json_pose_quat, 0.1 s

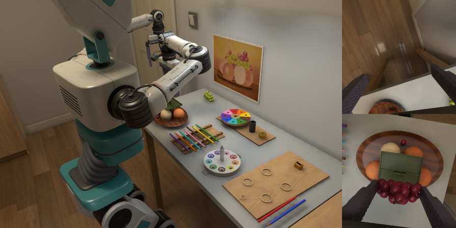R 444 84 141, 0 1 -100, 18 98 1, 85. L 589 340 195, 0 0 -100, 93 -36 0, 128. Base. Camera -291 -864 702, 52 69 -50, 76 -64 -9
{"right": {"position": [0.444, 0.084, 0.141], "rotation": [0.001, -0.088, -0.996, -0.004], "gripper": 0.085}, "left": {"position": [0.589, 0.340, 0.195], "rotation": [0.001, -0.824, -0.566, 0.000], "gripper": 0.128}, "base": [0.000, 0.000, 0.000]}

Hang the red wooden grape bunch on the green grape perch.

{"right": {"position": [0.443, 0.083, 0.120], "rotation": [-0.002, -0.088, -0.996, 0.002], "gripper": 0.072}}
